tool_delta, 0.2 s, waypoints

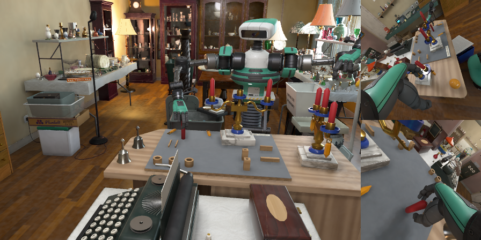R 16 510 1431, 0 100 0, 21 0 -98, 41, tips 15 19 124, 23 75 125, 6 75 125, -10 40 66, -21 39 60. L 814 237 1399, 4 100 1, 95 -4 32, 76, tips 15 -1 124, 24 -92 125, 6 -93 125, -10 -40 66, -21 -39 59. Base. Camera 609, 0 32 95, 100 0 0

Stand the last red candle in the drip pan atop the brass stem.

R500499499500500500501t500500500i500500500m500500500r500500500l501500500 L500500500500500500499t500500500i500500500m500499500r500500499l500500500 B500500500
